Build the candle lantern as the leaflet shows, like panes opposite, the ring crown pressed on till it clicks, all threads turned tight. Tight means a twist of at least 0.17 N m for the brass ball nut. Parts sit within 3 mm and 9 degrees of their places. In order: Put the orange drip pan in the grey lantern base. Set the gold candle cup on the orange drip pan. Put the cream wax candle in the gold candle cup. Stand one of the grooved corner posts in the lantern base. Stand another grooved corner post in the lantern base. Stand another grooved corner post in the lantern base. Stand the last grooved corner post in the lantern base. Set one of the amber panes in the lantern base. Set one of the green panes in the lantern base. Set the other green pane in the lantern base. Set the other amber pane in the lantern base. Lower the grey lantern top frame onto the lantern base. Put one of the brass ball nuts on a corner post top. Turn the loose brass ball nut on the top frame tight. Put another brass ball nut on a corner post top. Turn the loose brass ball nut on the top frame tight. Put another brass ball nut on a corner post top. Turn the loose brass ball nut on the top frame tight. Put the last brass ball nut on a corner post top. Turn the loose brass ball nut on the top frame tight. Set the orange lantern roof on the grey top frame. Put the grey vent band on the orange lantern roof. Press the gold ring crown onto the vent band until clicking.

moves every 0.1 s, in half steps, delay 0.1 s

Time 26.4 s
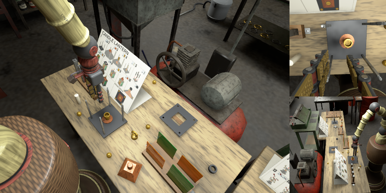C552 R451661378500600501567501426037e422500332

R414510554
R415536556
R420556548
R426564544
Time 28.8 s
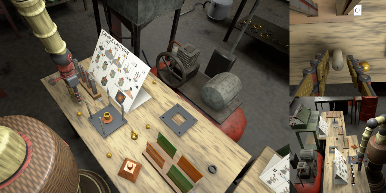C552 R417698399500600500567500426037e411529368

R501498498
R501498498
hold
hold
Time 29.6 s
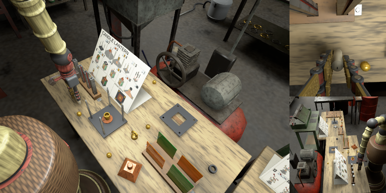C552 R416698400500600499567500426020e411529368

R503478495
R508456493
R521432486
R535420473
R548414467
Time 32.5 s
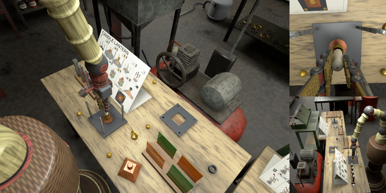C552 R461680372498600501567502426020e439514341

R499508497
R499508497
R499508497
R499508497
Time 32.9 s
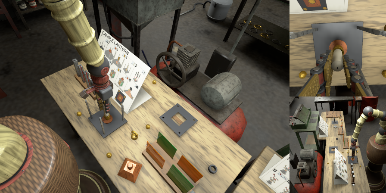C552 R462683372498600501567502426020e440516342

R499508497
R499508497
R499508497
R501508498
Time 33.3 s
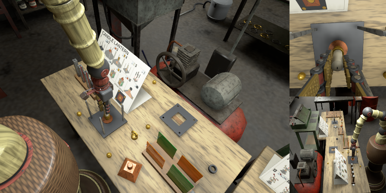C552 R461685372498600501567502426020e440517343

hold
hold
R499496497
hold
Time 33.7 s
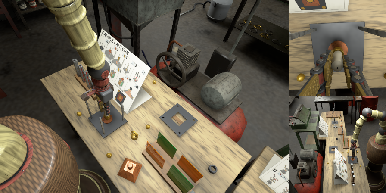C552 R462686372498600501567502426020e441518344

hold
R501498498500500500512
hold
hold
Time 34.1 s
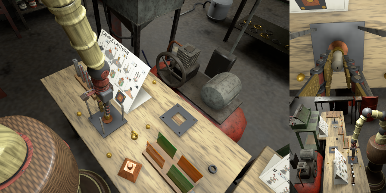C552 R462686372498600501567502426020e441518344

hold
hold
hold
hold
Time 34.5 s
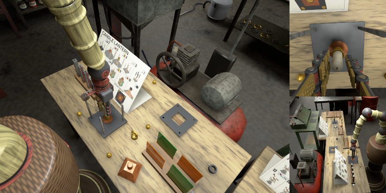C552 R462686372498600501567502426032e441518344

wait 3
R499474497
R498448499500500500504
R497420505
R490410515
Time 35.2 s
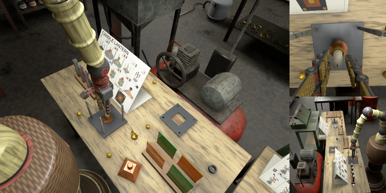C552 R461680372498600501567502426032e437512339

R478414540
R463432564
R454458584498502499500
R452478592
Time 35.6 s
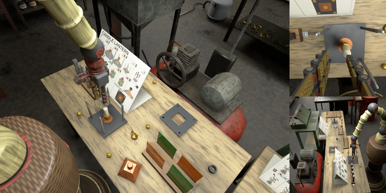C552 R456664381499600501567501426036e427504338

R449492595
R448494592
R448496588500502500500
R453498584
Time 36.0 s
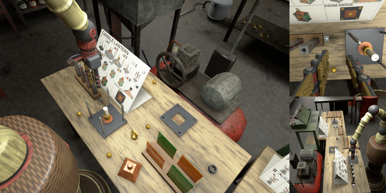C552 R446663401500600499566500425036e421507347

R460498569
R473498549
R487496525
hold
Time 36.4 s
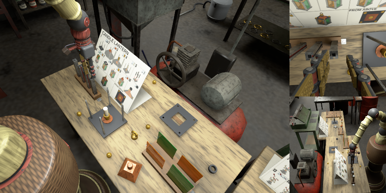C552 R438663414500600499566499425036e419510354

hold
hold
R499498497
R497508496
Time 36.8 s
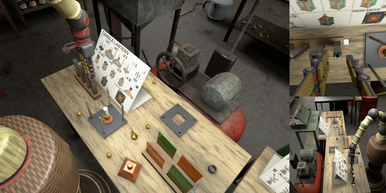C552 R438663414500600500566500425036e419510353

R496526495500498500500
R496546495
R497560496500498500500
R497558496
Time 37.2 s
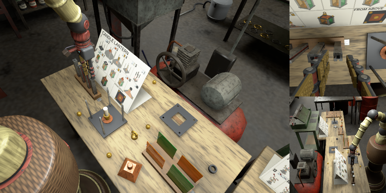C552 R438670414500600499566500425036e420515358

R499544497
R499522497
R500508496
R500498496
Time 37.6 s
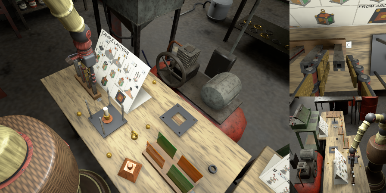C552 R437678414500600499567499425036e421520362

hold
R499498497502498501476
R501498498
R501498498500500500500
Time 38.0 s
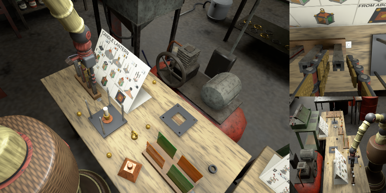C552 R437679414500600500567500426036e421520362

hold
hold
hold
hold
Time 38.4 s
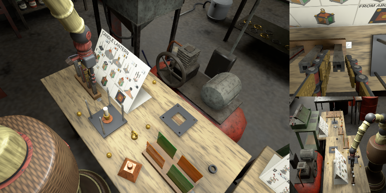C552 R437679414500600500567500426023e421520362

hold
hold
hold
hold
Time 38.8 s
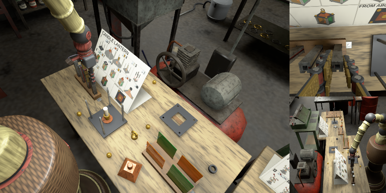C552 R437679414500600500567500426020e421520362

hold
R500472496
R503444495
R510410490
R519392478
R531384469
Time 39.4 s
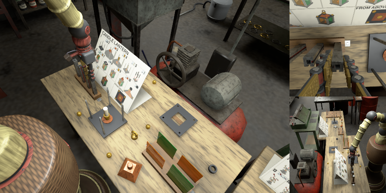C552 R438667413500600500567500426020e419510353

R541386461
R546392457500500500500
R550394454
R553400449
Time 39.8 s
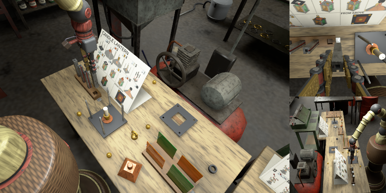C552 R446646405499600500567501426020e418498336

R559408441
R569430431
R579454422
R586474417
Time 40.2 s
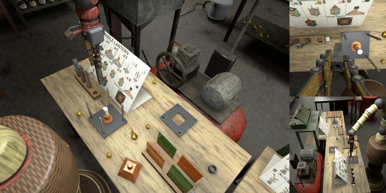C552 R459630393499600500567501426020e418492323

R589486416501500498500
R589494416
R582498419
R560512439
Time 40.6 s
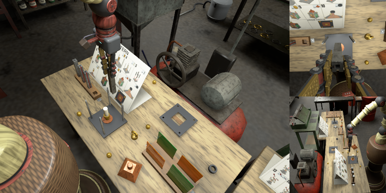C552 R476628377499600501567501426020e422491316

R535524464
R513520484
hold
R499496497
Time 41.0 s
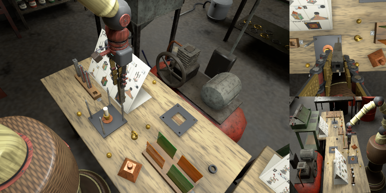C552 R483632370500600501567501426020e426492317

hold
hold
R499498497
R499502497499500502500
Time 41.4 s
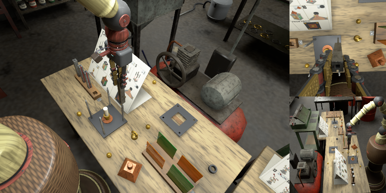C552 R483632370500600501567500426020e426492317

R500504496
R500504496
R499504497
R499506497
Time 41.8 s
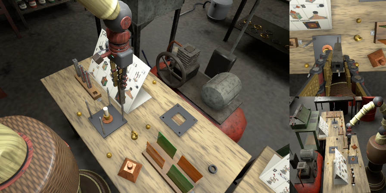C552 R483634370499600500567501426020e427493318

R499506497
R501506498
R500504500
R498504499
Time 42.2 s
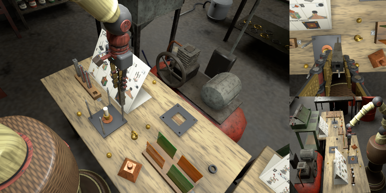C552 R483637370499600500567501426020e428494319

R499504497
R497506496
R499504497
hold
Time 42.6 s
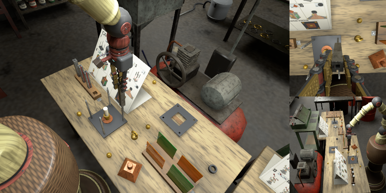C552 R483639370499600500567501426020e429495320

hold
hold
R499518497
R499546497
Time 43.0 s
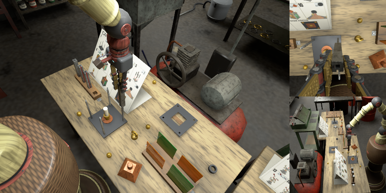C552 R483640370499600500567501426020e430495320

R499578497
R501592498
R499600497
R499596497
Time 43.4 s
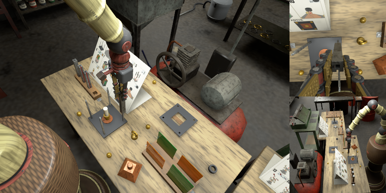C552 R483659370499600500567501426020e439504329

R497584496
R497568496
R499544497
R499524497
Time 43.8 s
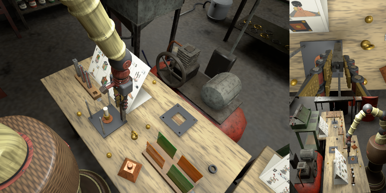C552 R483674370499600500567501426020e446513335

R499506497
hold
hold
R499500497500500500511
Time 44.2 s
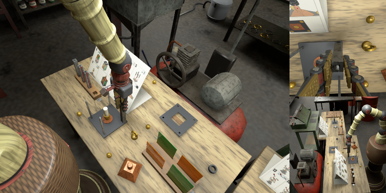C552 R483676370499600500567501426020e447514336

hold
hold
hold
hold
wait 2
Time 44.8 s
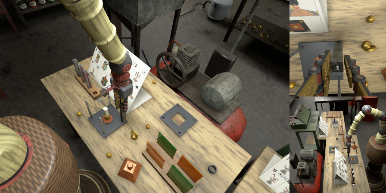C552 R483676370499600500567501426031e447514336

hold
hold
hold
R498472499
R497444501500500500504
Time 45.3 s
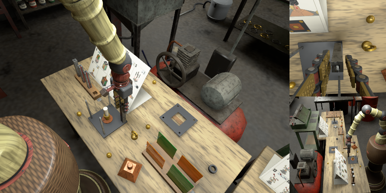C552 R483675370499600500567501426032e446513336

R492416507
R477410517
R454432543
R433464566
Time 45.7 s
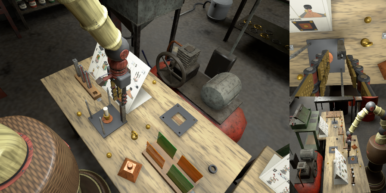C552 R479659374500600501567501426036e436504331

R419490579
R419496583
R415500581
R415500577
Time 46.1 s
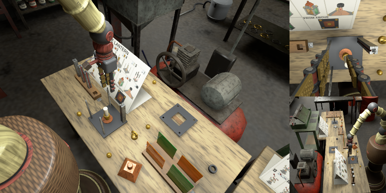C552 R462658391500600500567499426036e428504338

R415502577
R419506579502498501500
R419512579
R419514579
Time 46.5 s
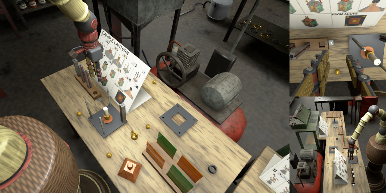C552 R446659407501600499568499426036e421507348

R420514577
R424514573
R436512559
R455510542
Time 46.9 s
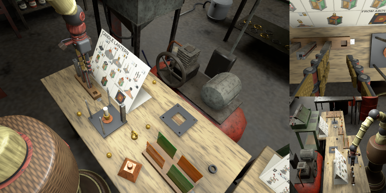C552 R431662422501600499568499426036e414512357

R476504519
hold
R499496497
hold
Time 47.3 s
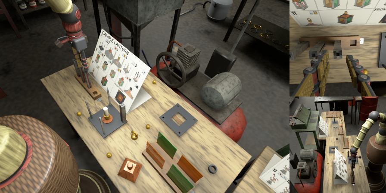C552 R427663425500600500568500426036e413513359

R501498498500500500500
hold
hold
R499516497
